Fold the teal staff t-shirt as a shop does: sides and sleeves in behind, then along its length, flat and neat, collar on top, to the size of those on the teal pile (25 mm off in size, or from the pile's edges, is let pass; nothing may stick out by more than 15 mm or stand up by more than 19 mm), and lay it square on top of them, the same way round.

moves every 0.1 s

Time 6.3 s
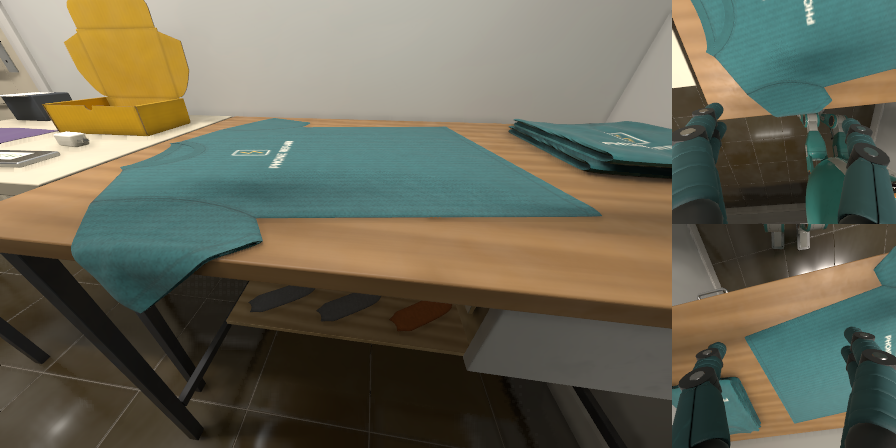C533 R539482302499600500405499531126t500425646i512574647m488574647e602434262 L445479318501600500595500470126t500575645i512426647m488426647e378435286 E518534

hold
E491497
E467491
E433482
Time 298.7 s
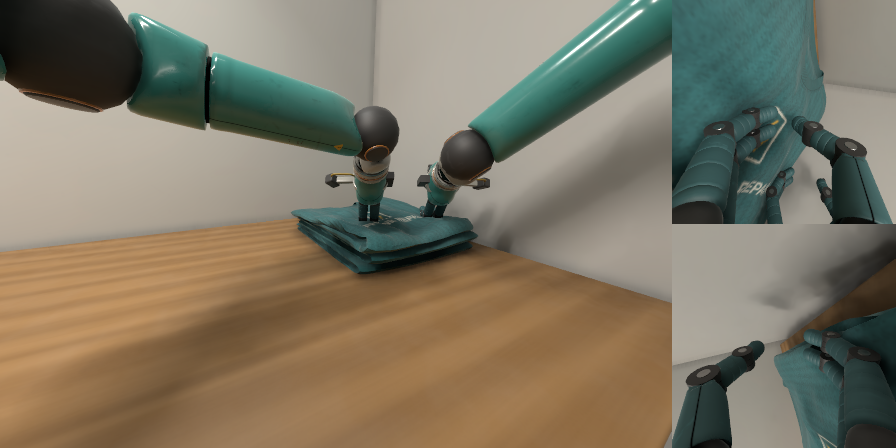C515 R552523394513540591495592460043t500469645i512529647m488529646e584453296 L515525385510558581507419558015t500517645i512485646m488485646e445478301 E500515

R501506500 L500506500
hold
Li500497501m500498501
Ri500502500m500503501 Li500496501
R501502501m500504501 L500503501m500497501
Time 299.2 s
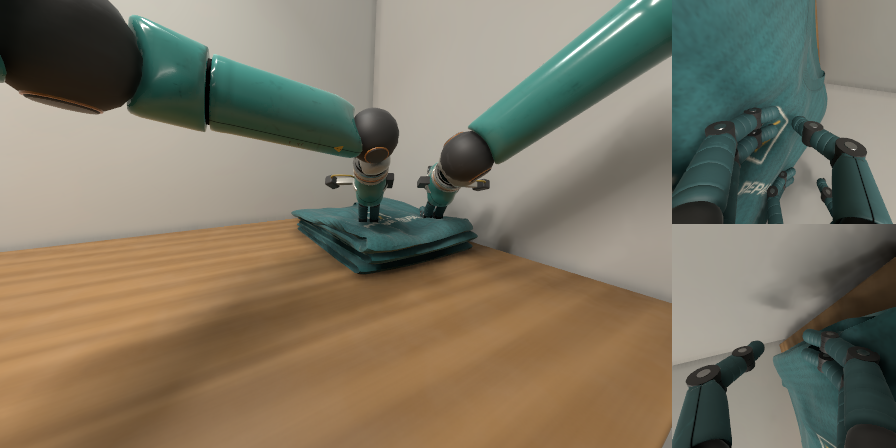C515 R552523394513540591495591460041t500469645i512529647m488527646e584453296 L515526385510559580507419558014t500517645i512487646m488486646e446479301 E500515

R501499501m500505501 L500500501i500495501m500496501e501495500
R501495501i500503500 L500495501e501493501
R501490500m500504500 L500490501i500494501m500496501
R500488500i500501500 L500488500i500496501m500497501
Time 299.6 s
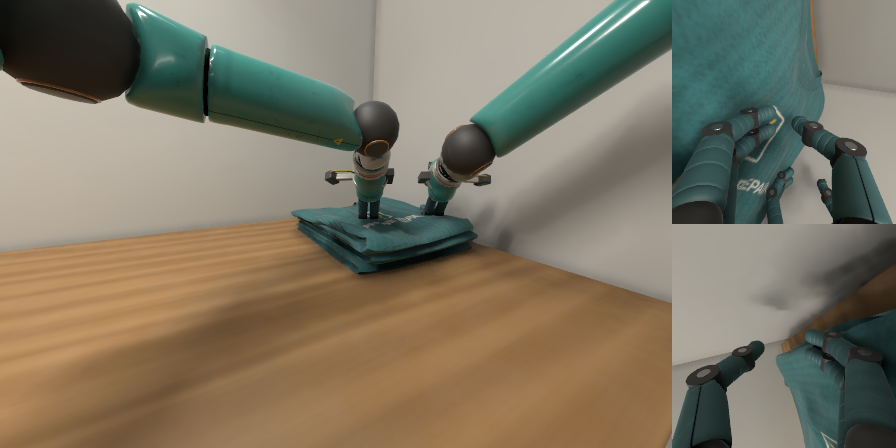C515 R553520394513541591495591460045t500469645i512531647m488532647e584452295 L515523384510559580507419558017t500517645i512482647m488483647e445477301 E500515

R500486500m500501500 L500486500i500498501m500499500
R497489504i500499500m500499500 L498488505i500501500m500501500
R494490512m500498500 L495490512i500503499
R490492518 L492493518
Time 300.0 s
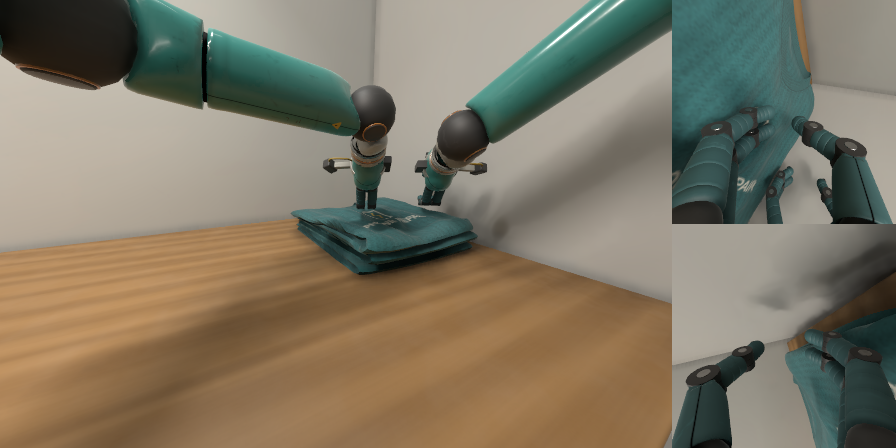C515 R551515397513540591495592460044t500469645i512530647m488531647e583449295 L514518388510559580507419558017t500517645i512483647m488483647e445474301 E500515

R489496519 L491496520i500502500
R489501520 L491500521
R489505520 L492505521
R492508516 L494509516m500501500
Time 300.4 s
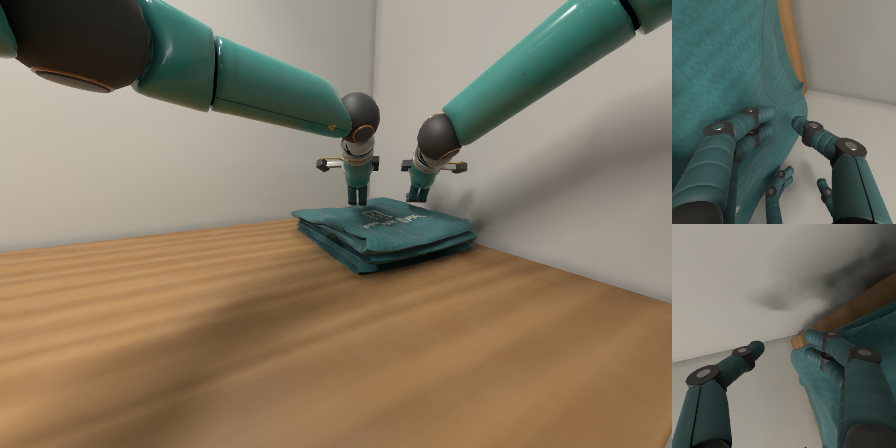C515 R546516406513540591495592460044t500469645i512530647m488530647e575453298 L510519397510559580507419558016t500517645i512484647m488483647e448475301 E500515

R495510509 L496510509
R498511503 L498510503
R499512500e495506502 L500511500
R501511500 L500512500
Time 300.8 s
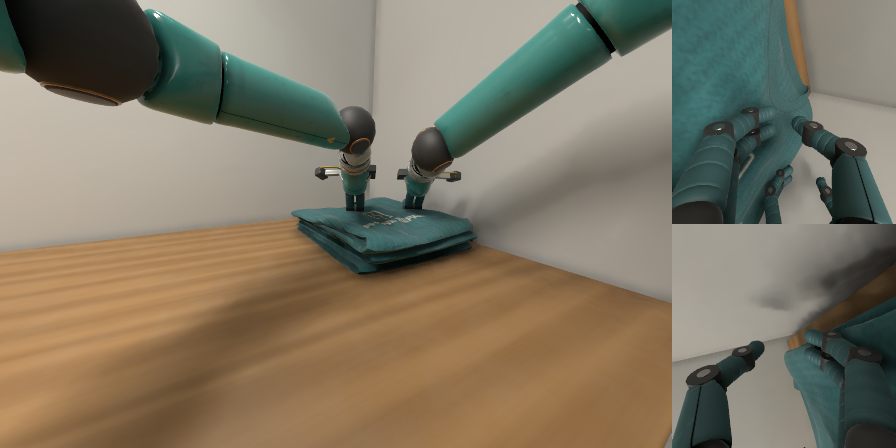C515 R545521407513540591495592460044t500469645i512530647m488530647e571457300 L509523398510559580507419558016t500517645i512484647m488484647e450477300 E500515

R500510501 L500511500
R500509500 L500508500
R500507500 L500507500
R501506500 Li500499500
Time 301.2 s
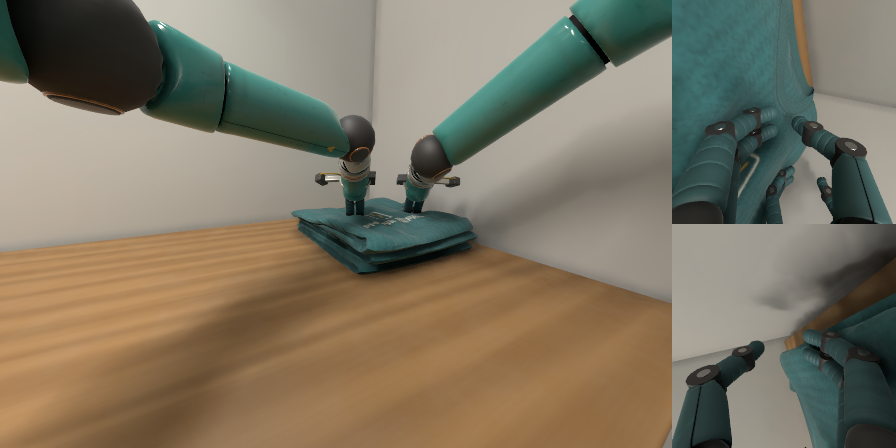C515 R545523408513540591495592460042t500469645i512528647m488528647e571459301 L509526398510558581507419558014t500517645i512486646m488486646e450479300 E500515

L500505501i500498500m500498500
Ri500502500 Li500497500m500497500
Ri500503500m500504500 Li500496501m500496500
R500502501 L500502501i500495501m500495501
R500499501i500504500m500505500 L500499501m500494501
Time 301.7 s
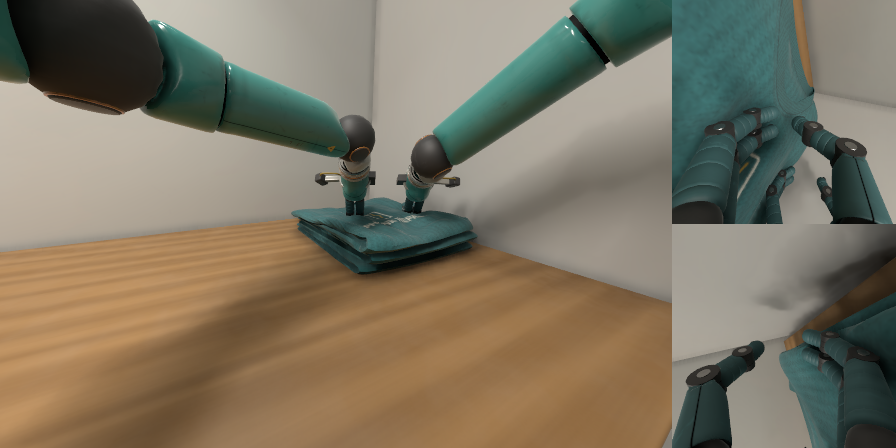C515 R545523408513540591495591460042t500469645i512528646m488528646e571459301 L509525398510559580507419558014t500517645i512486646m488486646e450479300 E500515

R501495500 L500495501i500495501
R501490500i500504500m500505500 L500490501i500495501m500495501
R500487500 L500487500i500496501m500496501
R500486500i500501500m500501500 L500487499i500499501m500499501
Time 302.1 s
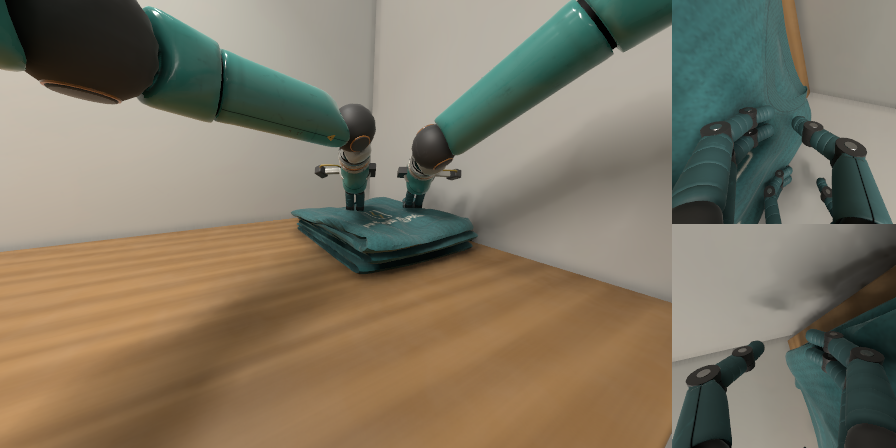C515 R545519407513540591495592460046t500469645i512532646m488533646e571456300 L509521398510559580507419558019t500517645i512481647m488481647e449477300 E500515

R498488503i500499500m500498500 L499489492i500502500m500502500
R496490509i500498500 L498490481
R493492513 L497493472
R491496514 L497496467e476492502
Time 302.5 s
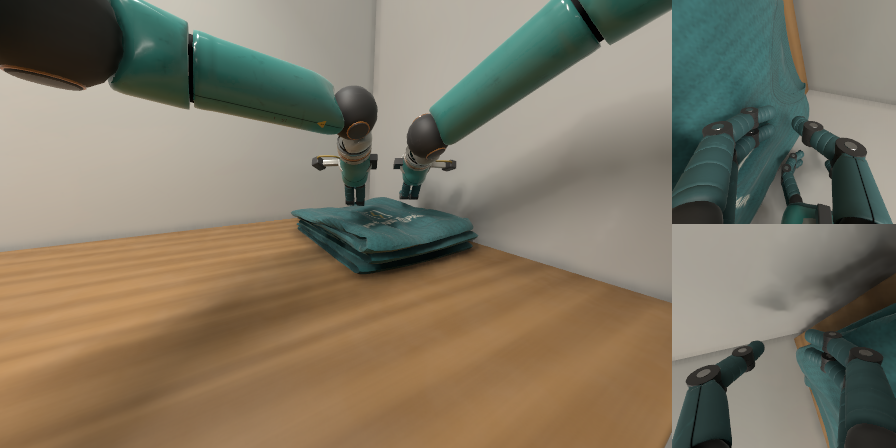C515 R543515411513540591495592460044t500469645i512531646m488531646e569455300 L509517389510558581507419558017t500517645i512483647m488483647e442474301 E500515

R491501514 L497501465m500501500
R492506514 L497505466
R494510511 L497510473
R496509506 L499510485
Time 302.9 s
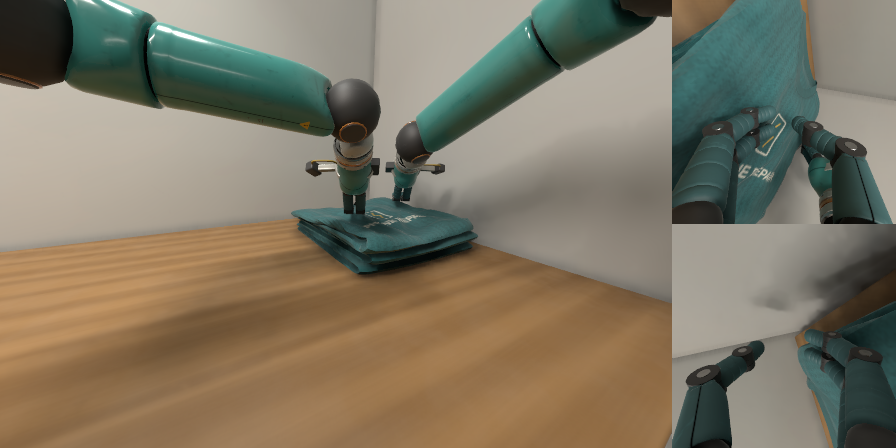C515 R540517417513540591495592460044t500469645i512530646m488530646e562461302 L507520376510558581507419558016t500517645i512483647m488484647e433474301 E500515

R499510502 L500511494
R500511501 L500512498
R500512501 L500512500
R499511500 L501510501
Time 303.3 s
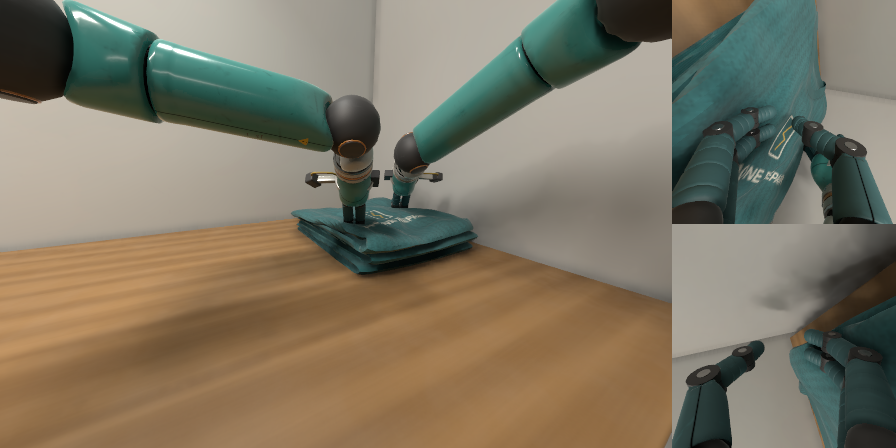C515 R540522417513540591495592460043t500469645i512530646m488530646e560466302 L507524375510558581507419558016t500517645i512484647m488484647e433477301 E500515

R500509500 L501509500
R501507500 L500507500
R500506500 L500506501
Rm500502501
Rm500503501 Lm500497500
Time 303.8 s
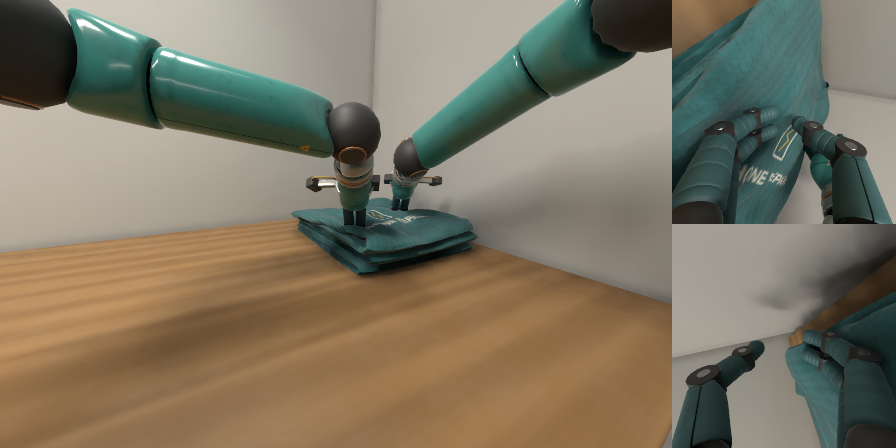C515 R540524417513540591495592460041t500469645i512528646m488527646e559467302 L508526375510559580507419558013t500517645i512486646m488487646e433478301 E500515

Ri500502501m500504501 Li500497501
R500501501m500505501 L499502501i500496501m500496501
R500498501i500503501 L499498501m500495501
R499492500 L498493500i500496501m500495502
R498486499m500504500 L497487499i500496501
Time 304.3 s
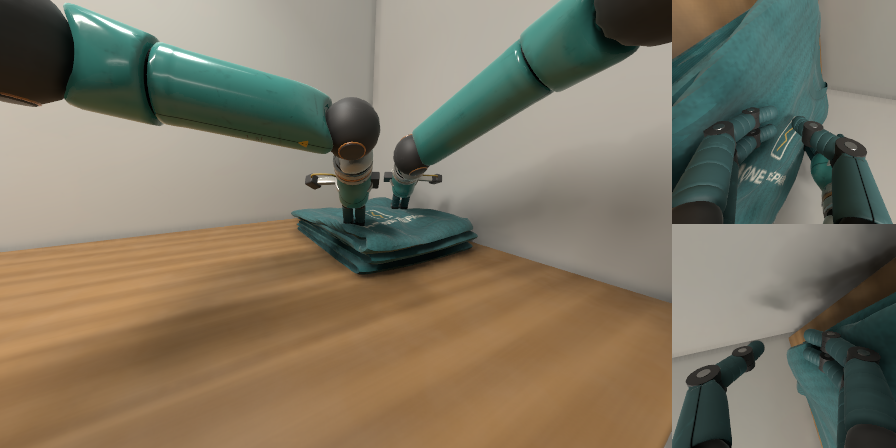C515 R539522417513540591495591460044t500469645i512530647m488530647e560466302 L507524375510559580507419558016t500517645i512484646m488484646e432477301 E500515

R497482498m500503500 L496483498m500497501e495487501
R497482498i500500499m500500499e500484499 L496482498i500500501m500501500
R498486499i500499499m500498499 L497485499i500502499
R498490500m500498500 L498489500i500502499
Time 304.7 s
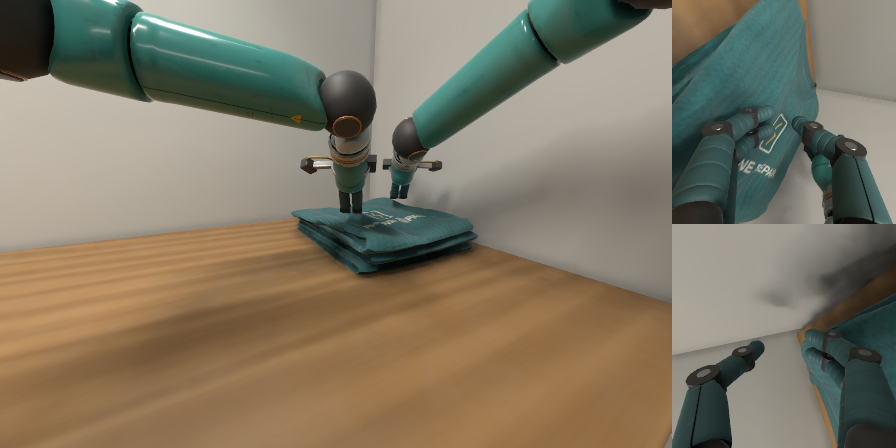C515 R538515416513540591495592460044t500469645i512530647m488531646e560460302 L506517374510558581507419558017t500517645i512483647m488483647e430472301 E500515

R500495499 L499495500
hold
R500500500
hold
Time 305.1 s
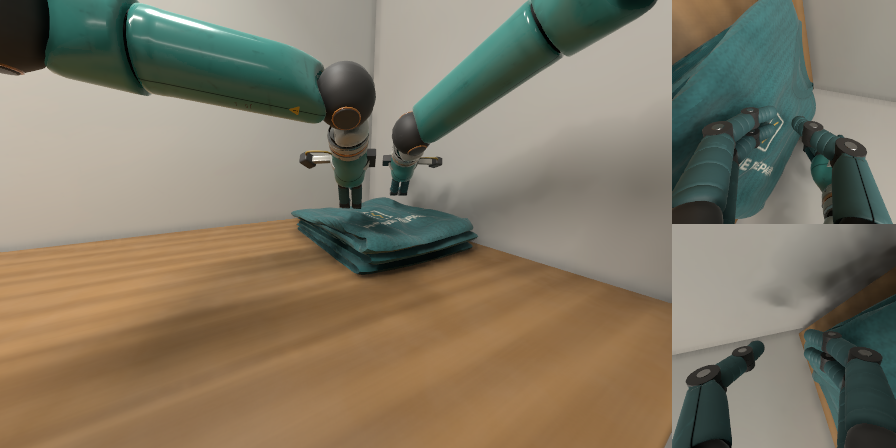C515 R538513416513540591495592460044t500469645i512530646m488530647e561458301 L505516374510558581507419558016t500517645i512484646m488483647e430471301 E500515

hold
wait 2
B502496504
B504489512
B507481520
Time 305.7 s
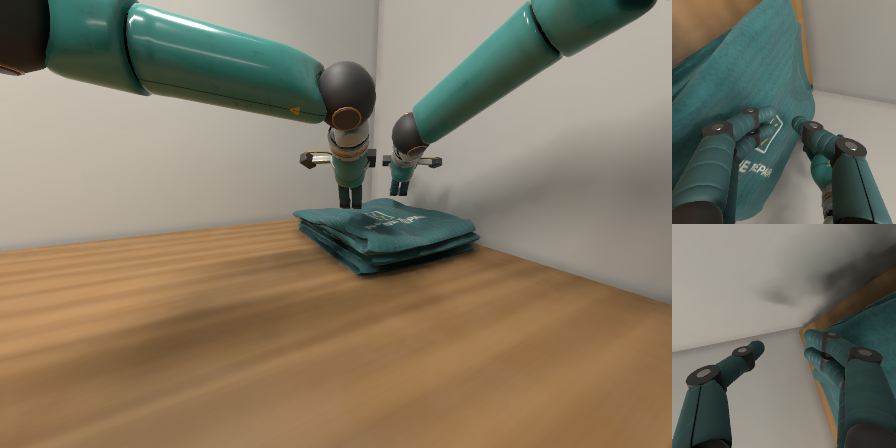C515 R538513416513540591495592460044t500469645i512530646m488530647e561459302 L505516374510558581507419558016t500517645i512484646m488483647e430471301 E500515

B510475526
L501500500 B512470530
B513468533
B514468534
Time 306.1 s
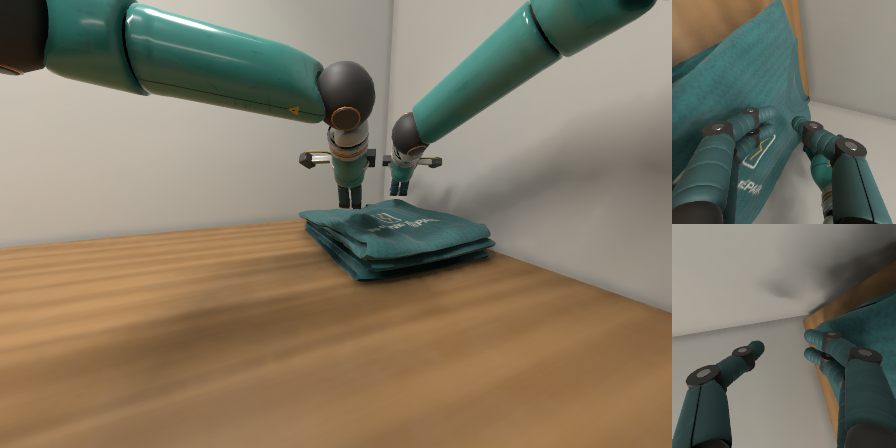C515 R538513416513540591495592460044t500469645i512530646m488530647e561459301 L505516374510558581507419558016t500517645i512484646m488483647e430471301 E500515

B513470532
B511473529
B509478523
B506484517
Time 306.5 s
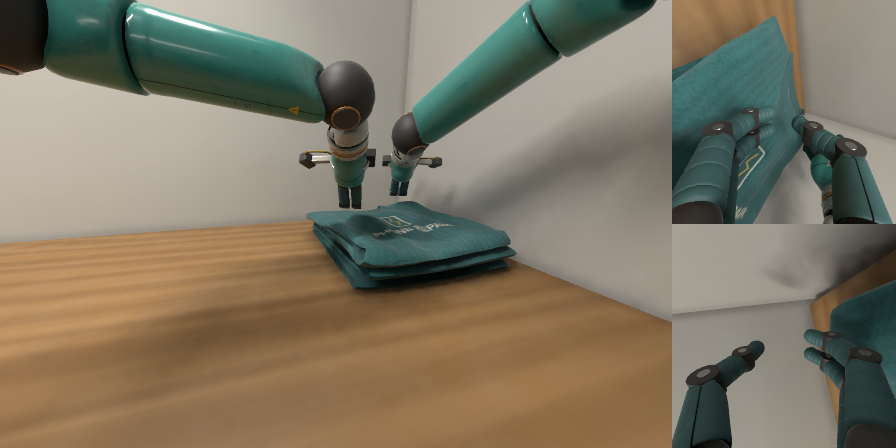C515 R538513416513540591495592460044t500469645i512530646m488530647e560459301 L505516374510559580507419558016t500517645i512484646m488483647e429471301 E500515

L499500500 B503492509
hold
hold
hold
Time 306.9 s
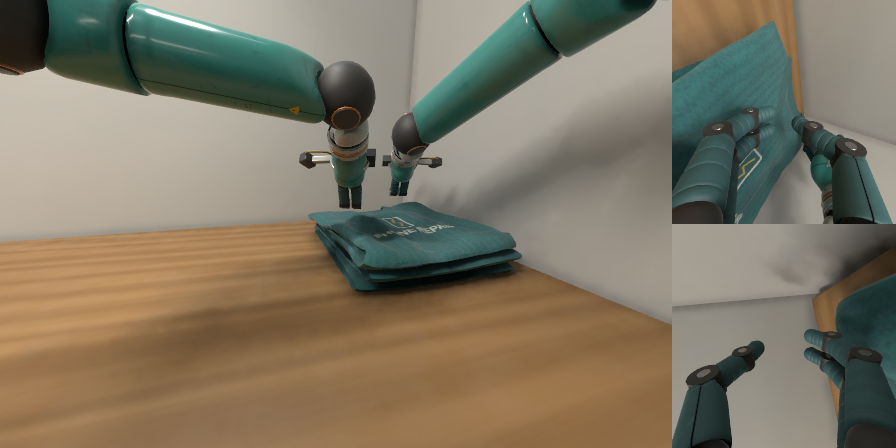C515 R538513416513540591495592460044t500469645i512530646m488530647e561459301 L505516374510558580507419558016t500517645i512484646m488483647e430471301 E500515

hold
hold
hold
hold
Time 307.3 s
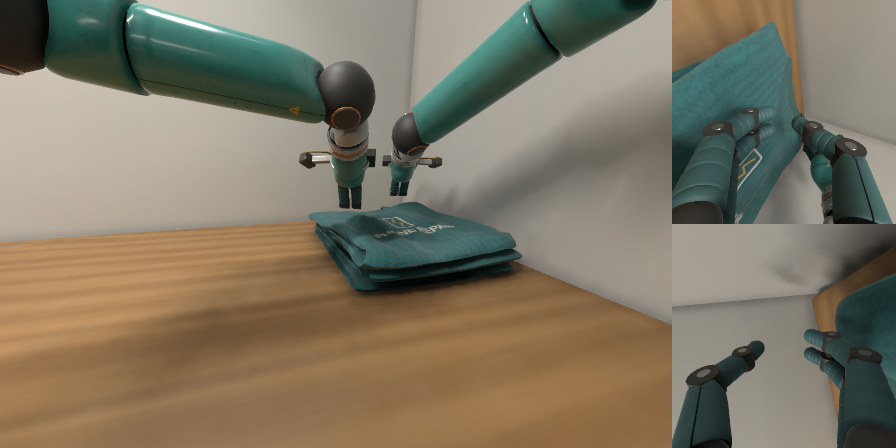C515 R538513416513540591495592460044t500469645i512530646m488530647e561459301 L505516374510558580507419558016t500517645i512484646m488483647e430471301 E500515

R502500499500501500500 L497500506
R505500498500502500500 L493500512
R508501497500504500500 L488501519
R509501497500505500500 L486502523
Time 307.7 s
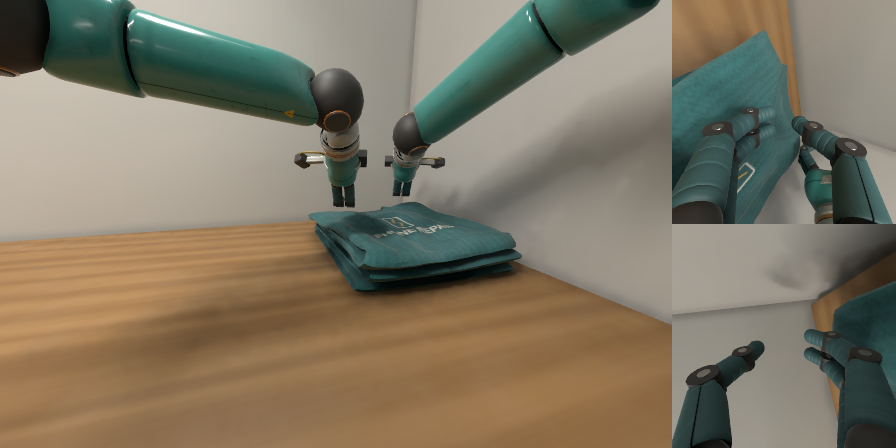C515 R541513415517540590493592461044t500469645i512530646m488530647e561458301 L501516380510559580507419558016t500517645i512484646m488483647e429472301 E500515

R510502497500506500500 L485502523
R509503497500506500500 L486502522
R507504497499505500500 L489502519
R506503497499505500500 L491503515
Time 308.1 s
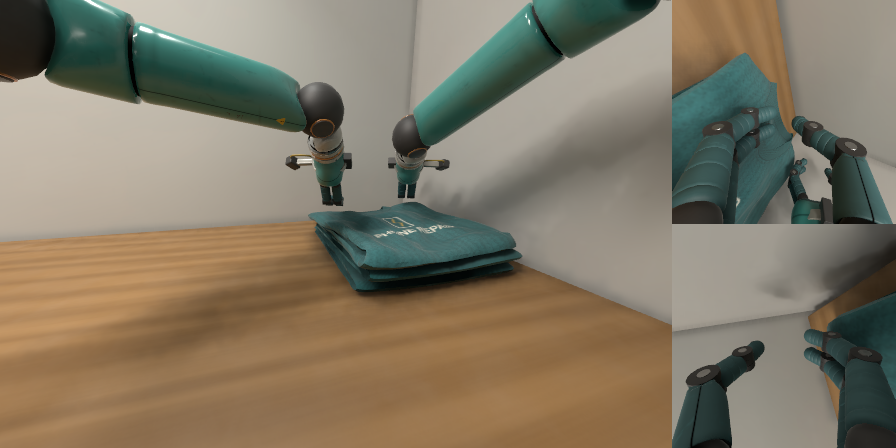C515 R545515414524541588490591461044t500469645i512530646m488530647e561459301 L496517389510559580507419558016t500517645i512484646m488483647e428473301 E500515

R504503498500506500500 L494503510
R503504499500505501500 L496504506
R501506500500503501500 L498506503
R501507500 L499508501
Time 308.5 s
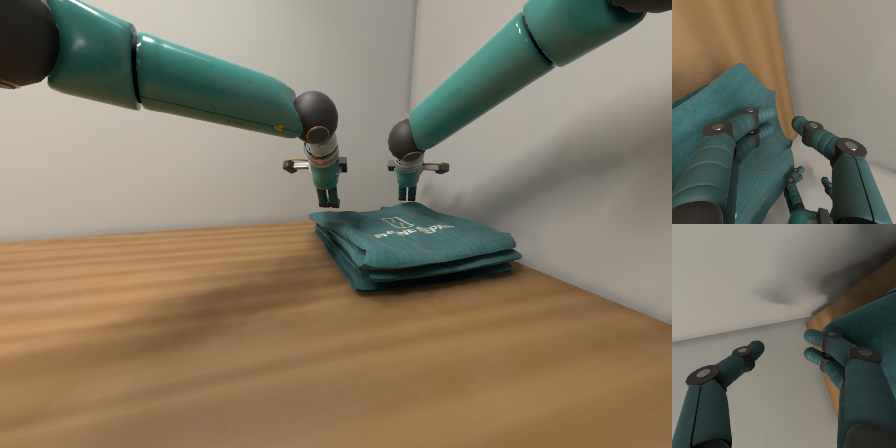C515 R546517413529541587487591461044t500469645i512530646m488530647e559461302 L494519392510559580507419558016t500517645i512484646m488483647e429474301 E500515

R500510500 L501510500
R500512500 L500511500
R499513500 L500513500
R499512500 L500513500
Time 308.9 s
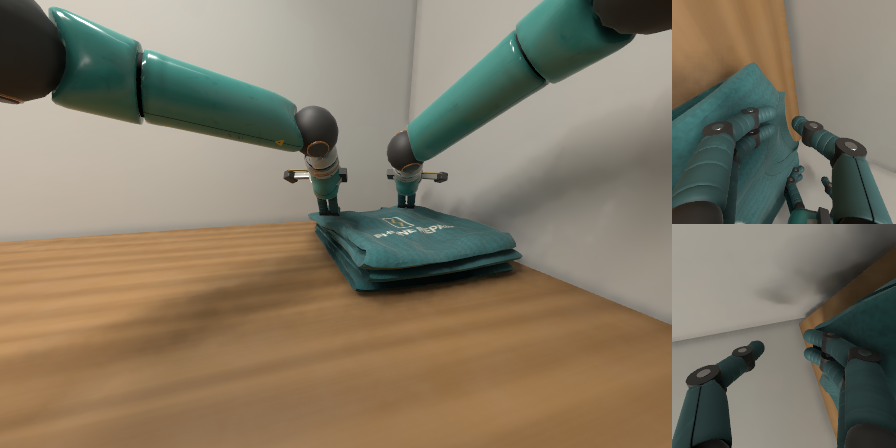C515 R546522413529541587487591461043t500469645i512529646m488530647e558464302 L494524392510559580507419558016t500517645i512484646m488484647e429477300 E500515

R500510500 L500510500
R500507501i500501501 L500507500
R500505501 Li500499501m500499500
Li500498501
Ri500503501m500502500 Lm500497500
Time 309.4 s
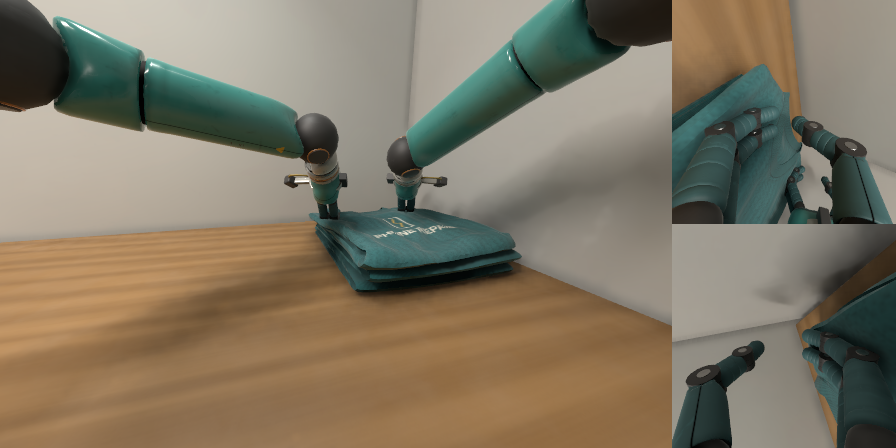C515 R546523413529541587487591461041t500469645i512528647m488528647e558466302 L495526392510558580507419558013t500517645i512487646m488487646e430478301 E500515

R501504502i500504500 L501504502i500496501
R502504502m500503500 L502504503i500495502m500495501
R503504502i500504500 L503504503
R504504503i500505500m500504500 L504504504i500495502m500494502e506498501
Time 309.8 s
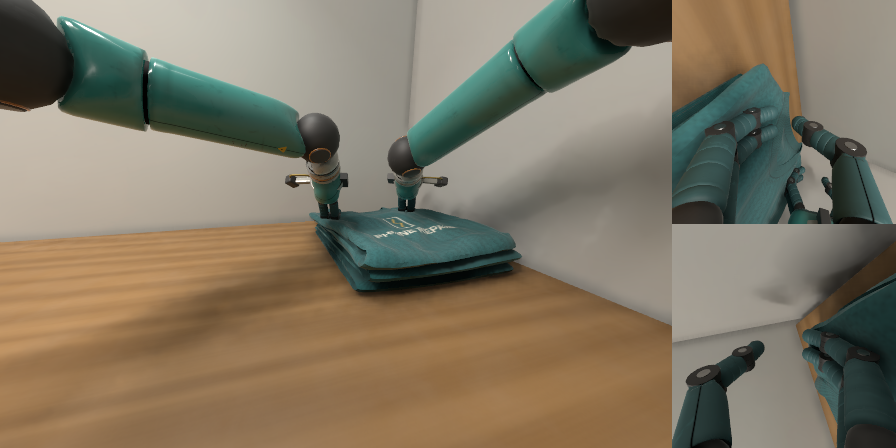C514 R546523414529541587486591461042t500469645i512528646m488528646e558466302 L495526392510559580507419558014t500517645i512485647m488486646e431478301 E500515

R505504503 L505504505i500495501
R506504503m500504500 L505504504500500500500m500494502
R506504503i500505500 L505505503
R506504503i500505501 L505505503
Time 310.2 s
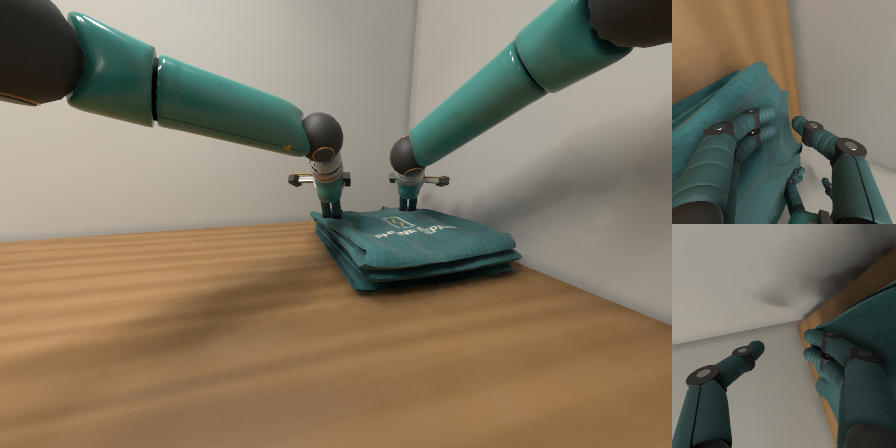C515 R547523414529541587486591461043t500469645i512530646m488530646e559467302 L496526393510559580507419559015t500517645i512484647m488485647e433477301 E500515

Lm500495501
R504505502 Li500496501
L503505502
Ri500503500
L503504502
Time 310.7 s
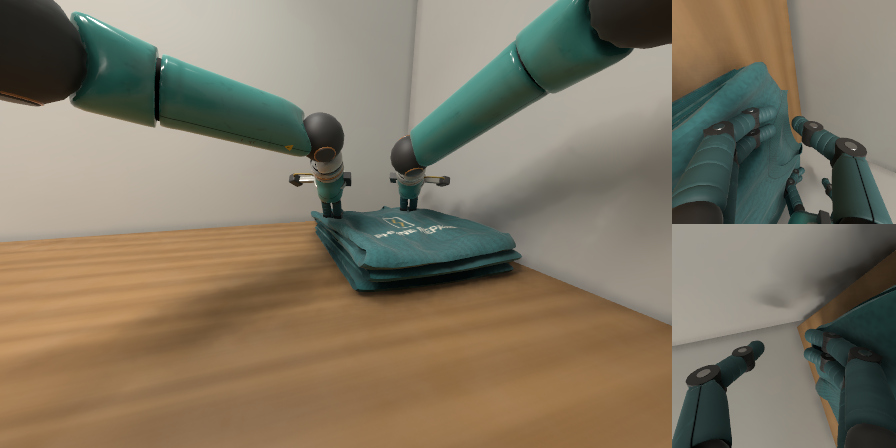C514 R548523414529541587486591461044t500469645i512531647m488530646e559467302 L496526394510559580507419559016t500517645i512484647m488484647e433477301 E500515

R503503502 L503502502
R503500502i500503500 L503500501
R504495501 L502495501
R503490501m500502501 L502490501i500497500
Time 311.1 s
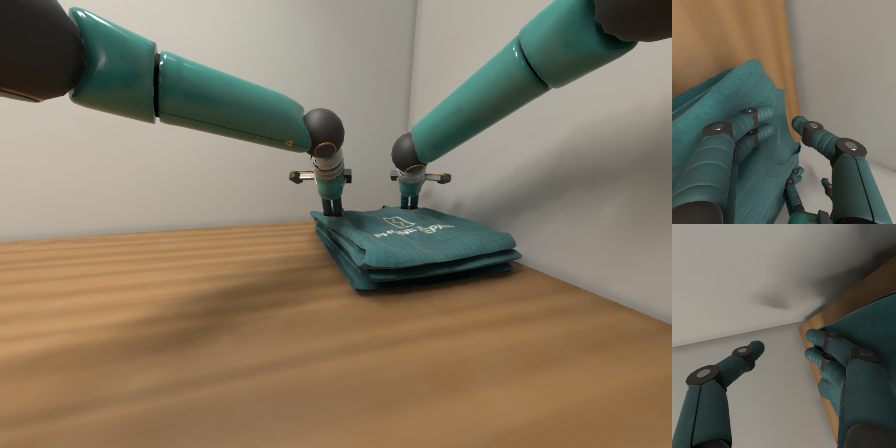C515 R548521414529541586486591461045t500469645i512532647m488531646e559465302 L497524394510559580507419559018t500517645i512482647m488481647e433476301 E500515

R502486501i500501500 L502486500i500498500m500498501
R500485500i500499500m500499500 L501485500i500501499m500501500
R499486499i500498500m500498500 L499486500i500503499m500503499
R500487500i500497500e499488499 L499487500m500504499
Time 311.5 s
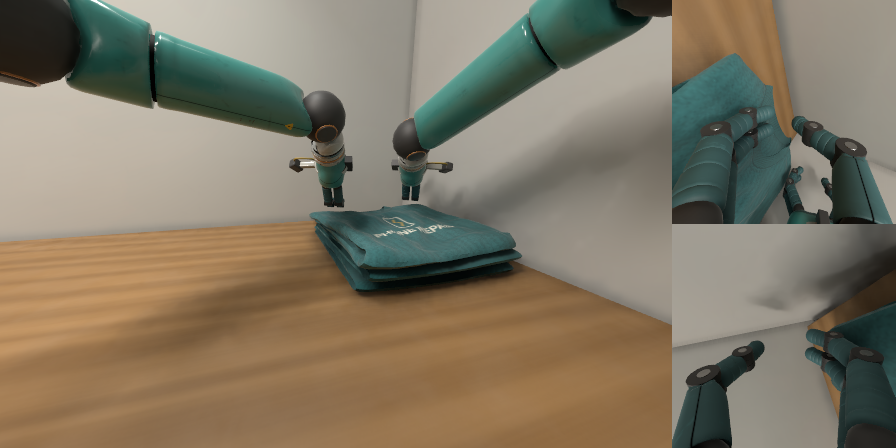C515 R548515414529541587487591461045t500469645i512532647m488531647e561461302 L497518394510559580507419558018t500517645i512482647m488482647e433473301 E500515

R500492500i500498500m500498500e498492500 L500492501
L500497500
R500501500 Li500501500
L500500500
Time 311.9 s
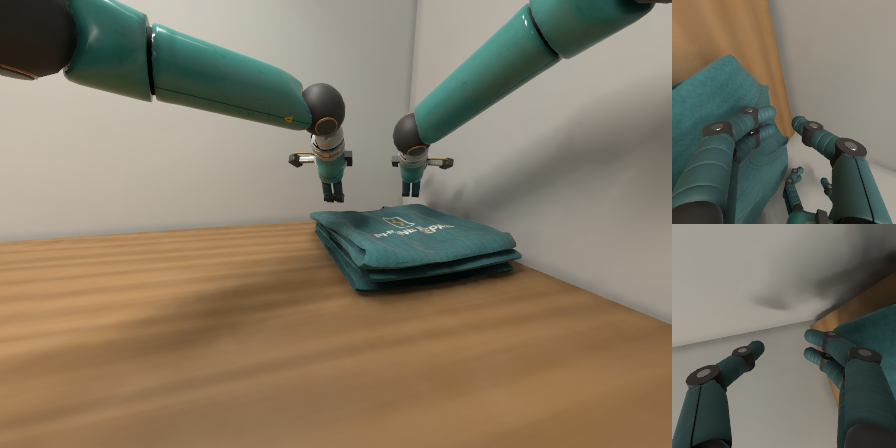C515 R548514414529541587487591462044t500469645i512530647m488530647e560459301 L497516394510559580507419558016t500517645i512484646m488484647e432472301 E500515

hold
R500500500
hold
L500502500
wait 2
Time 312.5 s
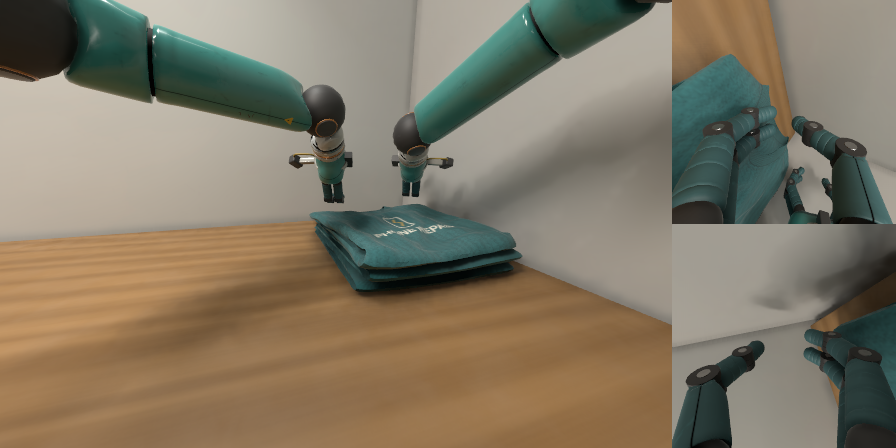C515 R548514414529541587487591462044t500469645i512530647m488530647e560459301 L497516394510559580507419558016t500517645i512484646m488484647e432472301 E500515

hold
R498506496 L494505500
R497510493 L488510499
R498511494 L489511499
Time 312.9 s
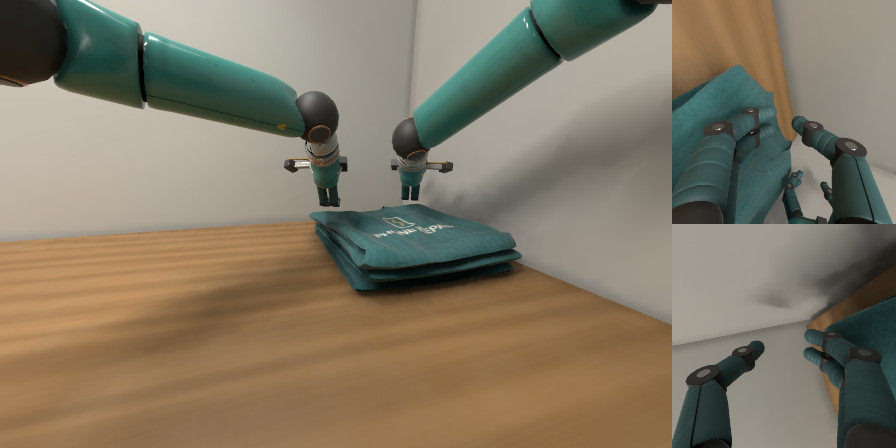C515 R547516412529541587487591462044t500469645i512530647m488530647e561459301 L494519393510559580507419558016t500517645i512484646m488484647e430474301 E500515

R499508497 L494508500
R499508499 L498508500
R499508500 L499507500
R499509500 L500508500
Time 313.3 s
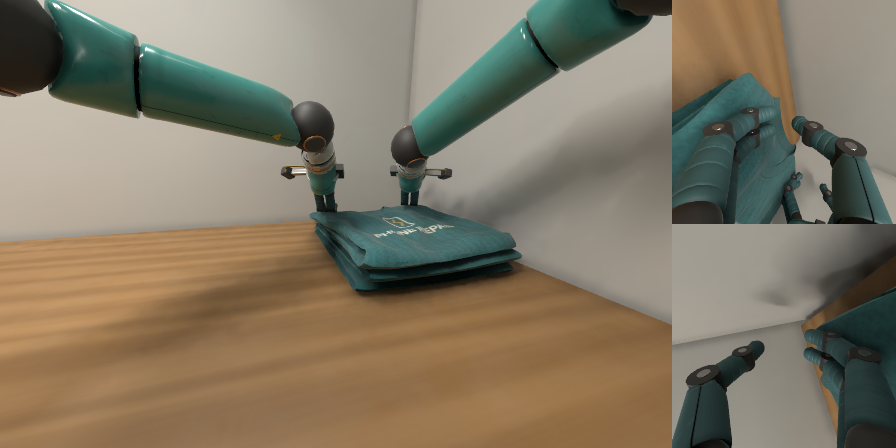C515 R547520412529541587487591461044t500469645i512530647m488530647e561461302 L493522393510559580507419558016t500517645i512484646m488484647e429475301 E500515

R500510500 L500510500
R501510500 L500511500
R500509500 L500510500
R500508500 L500507500
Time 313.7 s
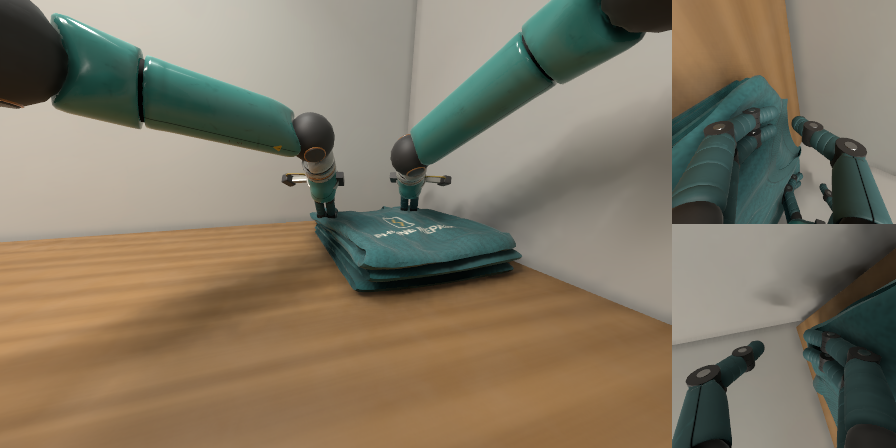C515 R547523412529541587487591462042t500469645i512529647m488529647e560464302 L493526393510559580507419558014t500517645i512486646m488486646e429478301 E500515

R500507500 L500507501
Rm500502500 Li500497501m500497501
R500505501i500503500m500503500 Lm500496501
Rm500504500 Li500495501m500495501
Ri500504500m500505500 Li500494502
R502504502i500505500 L502505502m500494501
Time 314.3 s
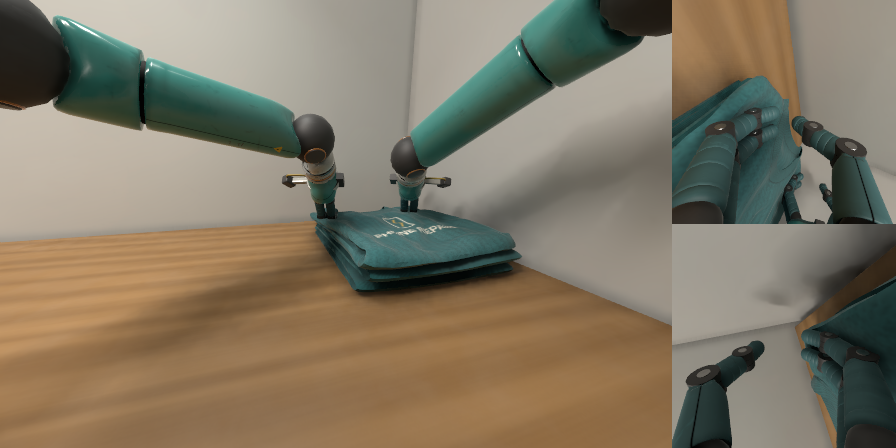C515 R547524412529541587487591461040t500469645i512527646m488527646e560465302 L493526393510559580507419558013t500517645i512487646m488487646e430478301 E500515

R503504502i500506501m500506500 L503505502i500493502
R504505502 L504505502m500493502
R505505502i500506501m500506501 L505506502i500493502m500493502
R506505503m500506501 L506506502m500493502
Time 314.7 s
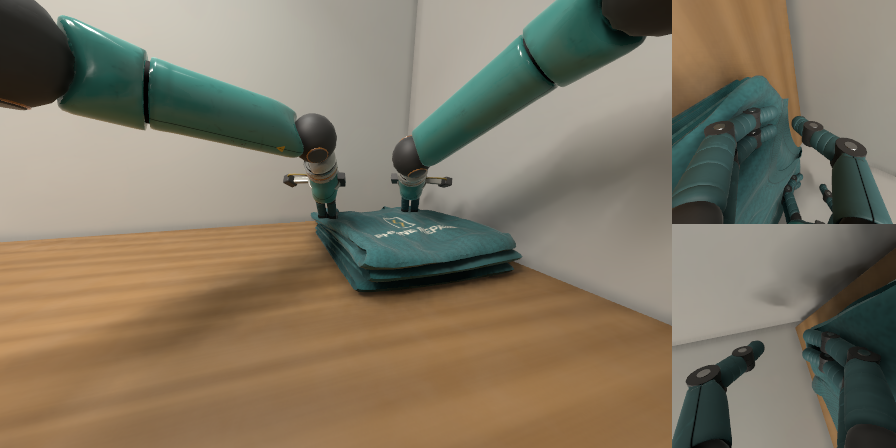C514 R548523412529541587486591461042t500469645i512529647m488529646e561465302 L494526394510559580507419558015t500517645i512485646m488485646e431478301 E500515

R507505503m500506501 L507506503
R507506503 L508506503m500493502
R508505503 L508506502i500494501
R507505503 L507506502
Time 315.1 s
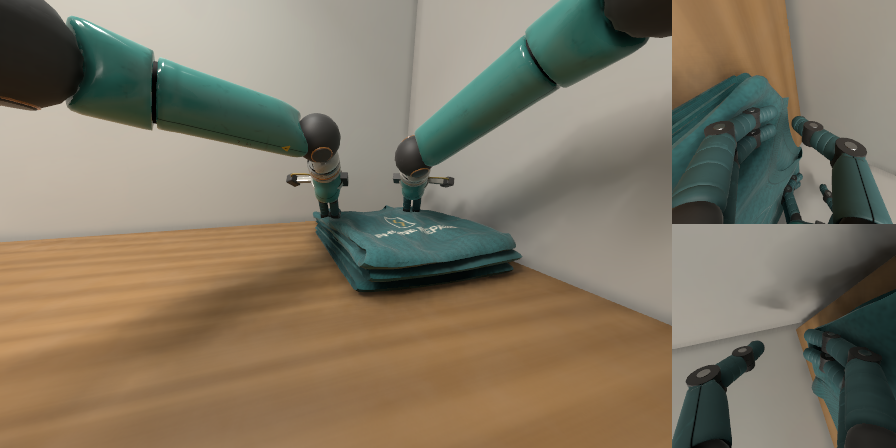C514 R549523413529541587486591461043t500469645i512530647m488530646e561465302 L495526394510559580507419559015t500517645i512485647m488484647e433478301 E500515

R506505502 L507507502i500494501
R505505502m500505501 Li500494501
hold
R504506502
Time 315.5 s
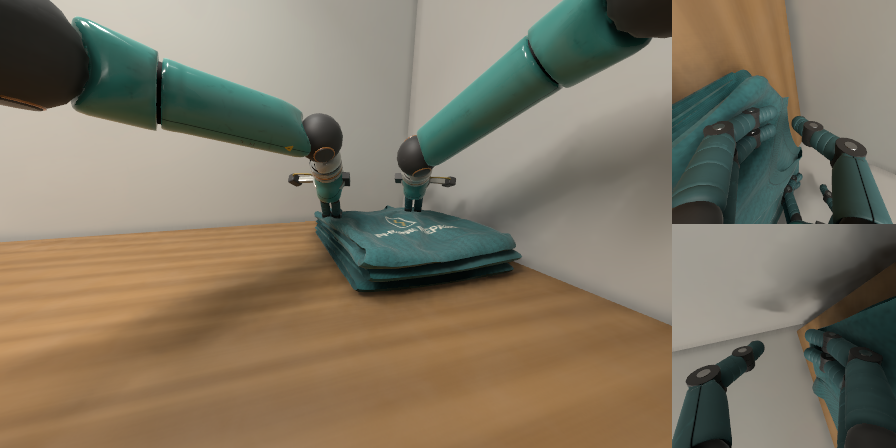C514 R550523413528541587486591461044t500469645i512530647m488530647e562465302 L496526395510559580508419558016t500517645i512484647m488484647e434478301 E500515

hold
hold
Ri500502500
hold
Rm500504500
hold
Ri500502501 Li500493501m500494501
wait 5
Li500494502
Ri500501499
hold
hold
Ri500502500
hold
hold
hold
hold
Li500495501
Ri500503501
hold
hold
hold
hold
Lm500495501
hold
Li500495501
hold
R504505502i500501500 L504507500
R504504502 L504505500
R504502501 L504504501i500495501
R503499501 L504500501
R502495501 L503496500
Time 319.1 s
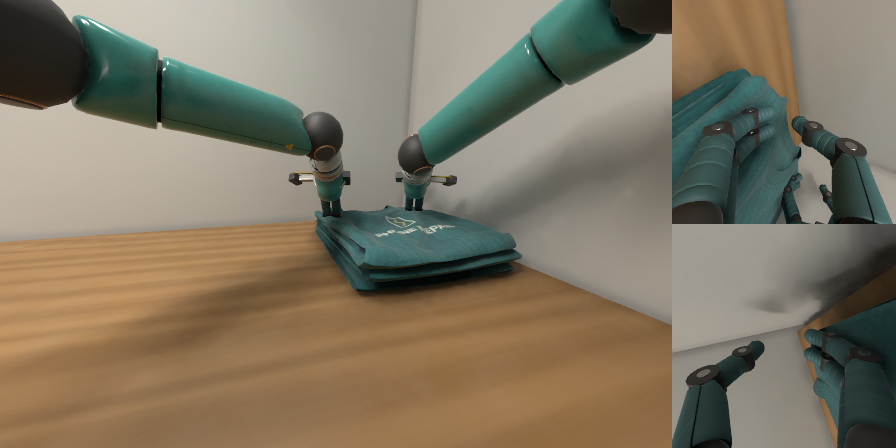C515 R551523413529541586486591461044t500469645i512530647m488531647e562464302 L496525395510559580508419559017t500517645i512483647m488483647e434478301 E500515

R501491501 L502492500
R500488500m500502500 L501489500i500498501e499490501
R499486499i500499500m500499500 L500486500i500501500m500500501e499489501
R499486500m500497500 L499486499i500503499m500503499
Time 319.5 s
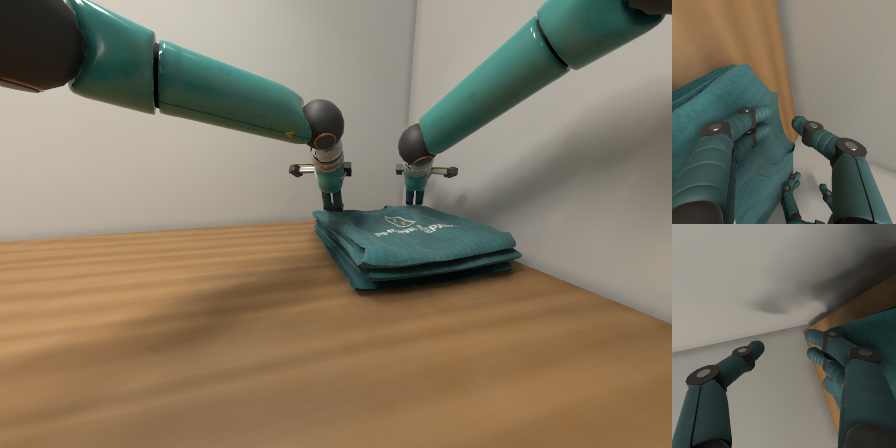C515 R550518413529541587487591461046t500469645i512531647m488534647e563460302 L497520395510559580507419558020t500517645i512480648m488479648e433474301 E500515

R500486500 L499486500i500504499m500504499
R499489499m500497500 L499488500m500504499
R499492500 L500492500
hold
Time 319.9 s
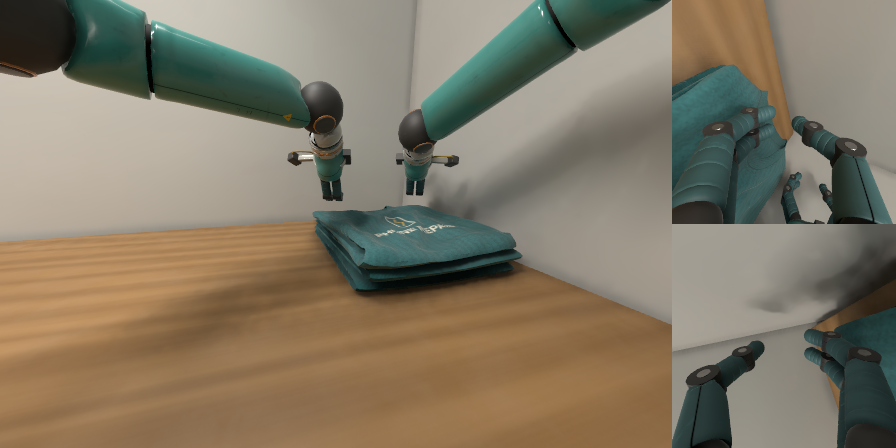C515 R550512413529541587487591462044t500469645i512530647m488531647e564457301 L496515394510559580507419558017t500517645i512483647m488484647e432472301 E500515

hold
hold
hold
L499500499500501500500
L497500498501502500500t500501500i500499500m500499500
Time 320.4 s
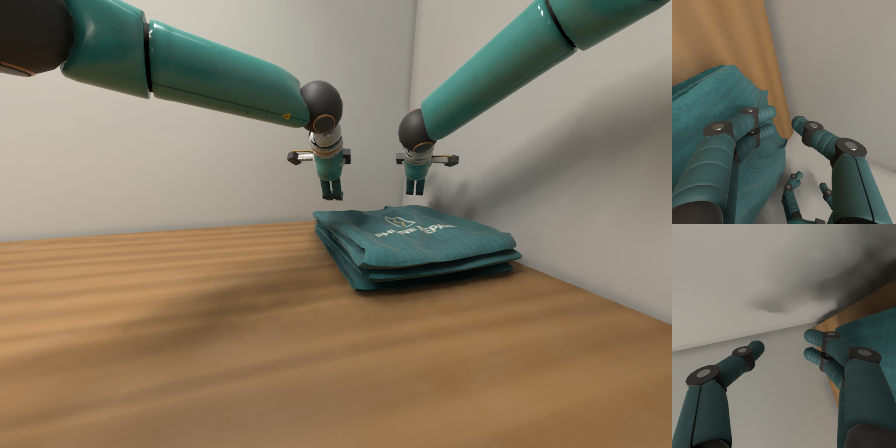C515 R550512413529541587487591462044t500469645i512530647m488530647e564457301 L496515394511558580508419558016t500517645i512484647m488484647e432472301 E500515

L494500496502504500500
L491500493502506499500t500502500i500498500m500497500
L489499490503508499500t500502500m500498500
L487498489504509499500t500503500i500497500m500497500
